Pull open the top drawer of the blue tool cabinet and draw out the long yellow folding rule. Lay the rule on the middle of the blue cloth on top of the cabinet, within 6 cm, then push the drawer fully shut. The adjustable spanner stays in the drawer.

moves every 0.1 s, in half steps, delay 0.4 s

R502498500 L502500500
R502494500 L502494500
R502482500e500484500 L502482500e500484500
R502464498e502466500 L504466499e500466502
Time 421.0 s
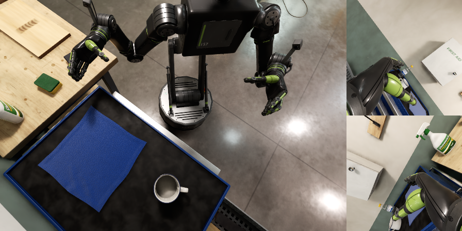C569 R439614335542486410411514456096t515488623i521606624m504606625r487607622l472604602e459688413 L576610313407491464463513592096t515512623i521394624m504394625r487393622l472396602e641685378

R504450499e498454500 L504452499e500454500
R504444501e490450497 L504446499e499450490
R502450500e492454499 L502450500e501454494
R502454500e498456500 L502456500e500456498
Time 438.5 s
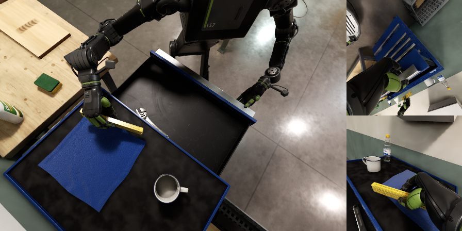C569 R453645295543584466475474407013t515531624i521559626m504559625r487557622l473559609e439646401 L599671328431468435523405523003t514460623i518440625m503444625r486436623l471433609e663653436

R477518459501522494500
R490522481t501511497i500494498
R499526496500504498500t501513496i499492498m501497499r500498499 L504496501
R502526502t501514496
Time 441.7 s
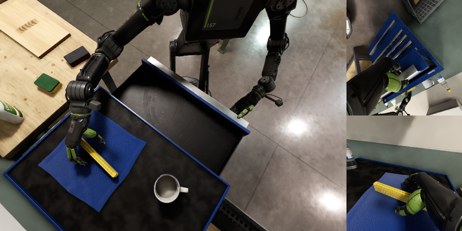C569 R438653270537580452442479421070t515504624i521589625m504589625r488589622l473589609e441646384 L587671312432468434523405523002t514460623i518441625m503445625r486437622l471433609e652664420

R538454578 L434496415504496501500
R542460582 L434496417
R542462582 L434496417504496501500
R535468569 L439496423
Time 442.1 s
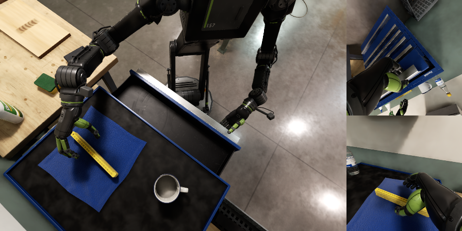C569 R437639276537579452442479421070t515504624i521589625m504589625r487590621l473592608e437642387 L573671294433468433522405524002t514461623i518441625m503445625r486438622l471432609e637670403

R526476550 L448496435
R516484530 L460496450t507466482m501503499r500504498l501505499
R508492515 L470496466
L477496475
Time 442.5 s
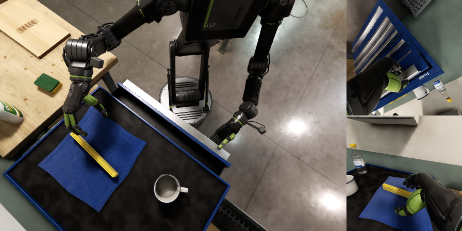C569 R445630293536579451442479422070t515504624i521589625m504589625r487590621l473592608e438645395 L560671276435467432522405524002t514461623i518442625m503445624r487439622l472432609e623670386

L481496479
L487496488
Li502518493m500504498r500501500
hold
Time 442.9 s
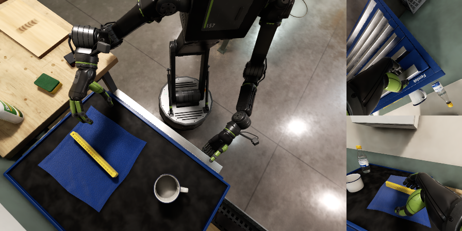C569 R449627300537580452442479421070t515504624i521589625m504589625r487590621l473592608e439646398 L552671265435467431522405524002t514461623i518442625m504445624r486439621l472432608e614665375

Li501516493
Li498511496
hold
Lt504473487i498507498m500502499l500504500
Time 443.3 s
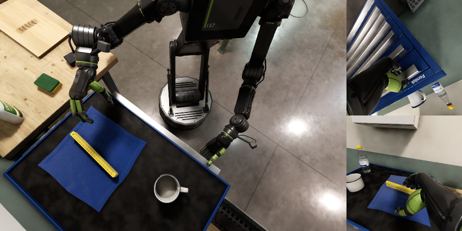C569 R449627301537580452442479421070t515504624i521589625m504589625r487590621l473592608e439646398 L549671262435468431522405524001t515461623i519444624m504446624r486441620l472432608e612663372

L498498498502498500500t501491497i500503499m500501500l500501500
L498500498t500501500i501500499m500499500r500499500l500499500e501498494
L498502498t500503500i501499499m500497500r500497500l500497500
L500504498t500505500i501496500m500495500r500495500l500495500
L502506502t500518500i500482501m500486500r500489500l500486501
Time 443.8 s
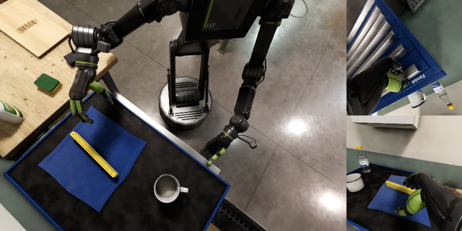C569 R449627300537580452442480421070t515504624i521589625m504589625r487590621l473592608e439646398 L549671262435468431522405524001t515461623i523444625m503446624r486441621l473431608e612663372

L503506504t500534499i500474502m500475501r499476501l497478499
L503504504i500471501r500480501l499481498
L503504504t500516500i500469500m501481501r501485501l501491499
L510504515i498471499r502493500l502502501
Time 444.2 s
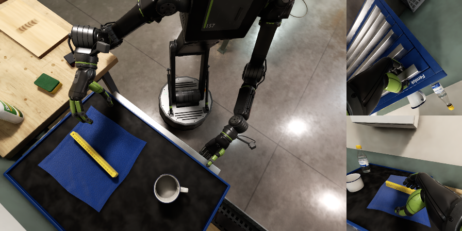C569 R448627300537580452442480421070t515504624i521589625m504589625r487590621l473592608e439646398 L548671261435468431522405523007t515464624i524442624m503443624r486438621l472429608e612663371

R500500498 L520502529t500498501i497474498l501503502
L535496543i496489498
R504496503 L545490556i499507501
L554482568i501513502
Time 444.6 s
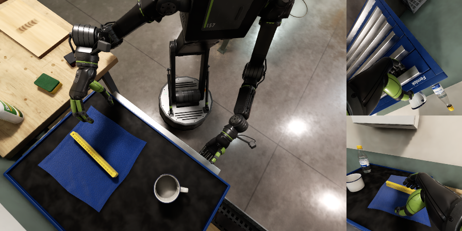C569 R449627301537580452442479421070t515504624i521589625m504589625r487590621l473592608e439646398 L550672262436468430522405523060t515496624i523423625m503418625r486416622l471407607e612663372

L553476571i501512502
L545478558
L531482542
L517490522e520500517
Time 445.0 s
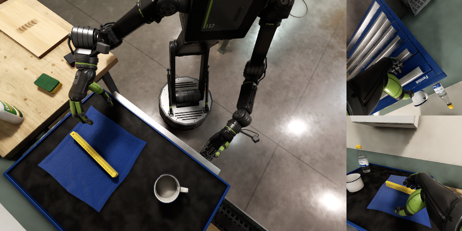C569 R448627300537580452442480421070t515504624i521589625m504589625r487590621l473592608e439646398 L555672270436469430521405522072t515494624i520401623m504413625r488412622l472411609e618668381

hold
hold
hold
hold
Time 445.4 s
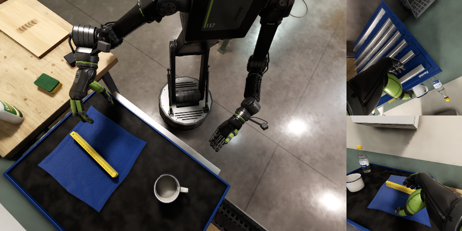C569 R449627300537580452442480421070t515504624i521589625m504589625r487590621l473592608e439646398 L564668282435469430521405523066t515494625i521413625m504413625r488412622l472412609e626671392

L502496502
hold
hold
hold
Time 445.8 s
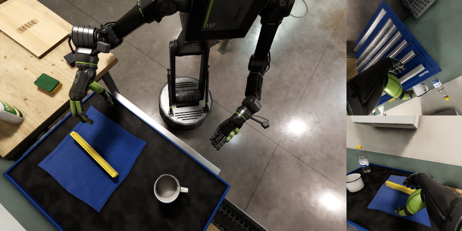C569 R449627300537580452442480421070t515504624i521589625m504589625r487590621l473592608e439646398 L565668283435469430522405523066t515494625i521413625m504413625r488412622l472412609e627671393

hold
hold
hold
hold
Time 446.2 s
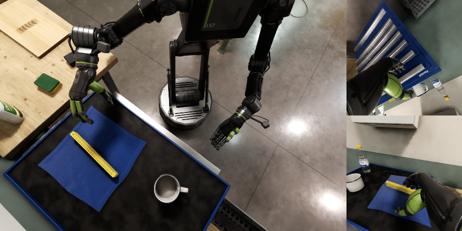C569 R449627300537580452442480421070t515504624i521589625m504589625r487590621l473592608e439646398 L565668283435469430522405523066t515494625i521413625m504413625r488412622l472412609e627671393

hold
hold
hold
hold
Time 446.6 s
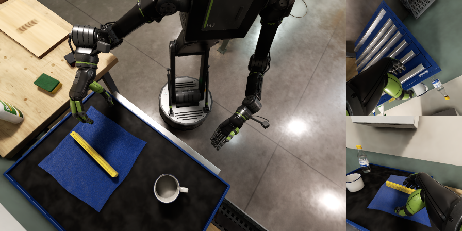C569 R449627300537580452442480421070t515504624i521589625m504589625r487590621l473592608e439646398 L565668283435469430522405523066t515494625i521413625m504413625r488412622l472412609e627671393

done
